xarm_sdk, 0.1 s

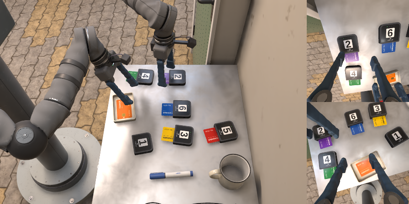R 541 21 885, 45 -3 -89, 0 -100 3, 70. L 654 127 881, 4 -5 -100, -16 -99 4, 82. Camera 778 -561 1702, -15 55 -82, 98 19 -5
right.set_servo_cartesian([541.3, 21.0, 885.5, 177.8, -26.9, 0.9])
right.set_gripper_position(477)
left.set_servo_cartesian([654.4, 126.7, 881.4, 177.6, -2.9, -9.4])
left.set_gripper_position(561)

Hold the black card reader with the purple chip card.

right.set_servo_cartesian([518.6, 70.1, 886.7, 179.6, -34.5, -5.6])
left.set_servo_cartesian([679.4, 146.6, 873.4, 179.0, -0.8, 2.1])
